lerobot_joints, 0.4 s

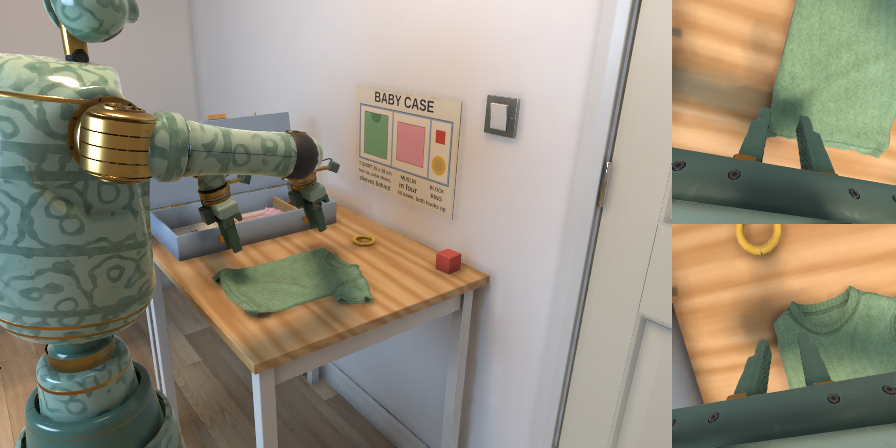R joints 87 1 -96 64 -139 85 44, 590 25 94, 30 0 -96, 0 -100 0, 30. L joints 68 19 -87 123 93 -127 142, 358 31 94, 24 0 -97, -2 -100 0, 30. Torso joints 299. Base. Camera -121 -1056 592, 54 76 -36, 81 -58 0
{"right_j1.pos": 87.2, "right_j2.pos": 1.0, "right_j3.pos": -96.5, "right_j4.pos": 64.0, "right_j5.pos": -138.7, "right_j6.pos": 85.4, "right_j7.pos": 43.9, "right_grip.pos": 28, "left_j1.pos": 68.0, "left_j2.pos": 19.2, "left_j3.pos": -87.0, "left_j4.pos": 123.4, "left_j5.pos": 92.6, "left_j6.pos": -127.2, "left_j7.pos": 142.4, "left_grip.pos": 27, "t1.pos": 298.9, "forward.pos": 0.0, "left.pos": 0.0, "turn_left.pos": 0.0}

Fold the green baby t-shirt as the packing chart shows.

{"right_j1.pos": 88.2, "right_j2.pos": 3.1, "right_j3.pos": -96.4, "right_j4.pos": 66.6, "right_j5.pos": -138.3, "right_j6.pos": 86.2, "right_j7.pos": 43.8, "right_grip.pos": 28, "left_j1.pos": 69.5, "left_j2.pos": 17.2, "left_j3.pos": -87.2, "left_j4.pos": 122.5, "left_j5.pos": 94.5, "left_j6.pos": -127.8, "left_j7.pos": 144.0, "left_grip.pos": 27, "t1.pos": 298.9, "forward.pos": -0.1, "left.pos": 0.0, "turn_left.pos": 0.0}
